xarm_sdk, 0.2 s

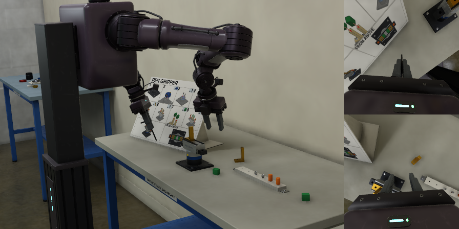R 452 -56 147, 31 17 -94, 49 -87 1, 42. L 320 235 110, 25 -23 -94, -65 -76 1, 5. Base. Camera -551 -1636 621, 45 86 -22, 88 -47 -5
right.set_servo_cartesian([451.6, -55.9, 147.4, 179.6, -20.4, 29.5])
right.set_gripper_position(324)
left.set_servo_cartesian([320.5, 235.2, 110.0, 179.5, -20.1, -40.6])
left.set_gripper_position(36)
base.move(0.0, 0.0, 0.0)

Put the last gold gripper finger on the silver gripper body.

right.set_servo_cartesian([470.0, -62.1, 133.5, 177.3, -22.5, 16.4])
left.set_servo_cartesian([320.7, 235.0, 109.8, 179.5, -20.1, -40.6])
left.set_gripper_position(3)
base.move(-0.1, -0.1, 0.0)
